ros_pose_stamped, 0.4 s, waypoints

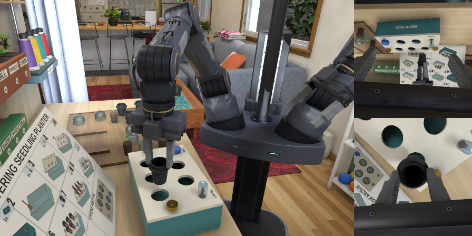R 591 -216 1035, -2 0 -100, -1 100 0, 40. L 387 87 1123, 28 -62 -73, 91 40 0, 110. Base. Camera 1045 -21 1364, -86 -29 -41, -33 94 2
right_pose: {position: {x: 0.5913, y: -0.2163, z: 1.0351}, orientation: {x: 0.007, y: -1.000, z: 0.001, w: 0.008}}
right_gripper: {position: 0.0398}
left_pose: {position: {x: 0.3867, y: 0.0874, z: 1.1228}, orientation: {x: 0.508, y: 0.780, z: -0.198, w: 0.306}}
left_gripper: {position: 0.1100}
base: {forward: 0.0000, left: 0.0000, turn_left: 0.000}

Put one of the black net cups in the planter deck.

right_pose: {position: {x: 0.5996, y: -0.2121, z: 1.0360}, orientation: {x: 0.007, y: -1.000, z: 0.001, w: 0.005}}
right_gripper: {position: 0.0373}
left_pose: {position: {x: 0.3861, y: 0.0873, z: 1.1230}, orientation: {x: 0.509, y: 0.780, z: -0.198, w: 0.305}}
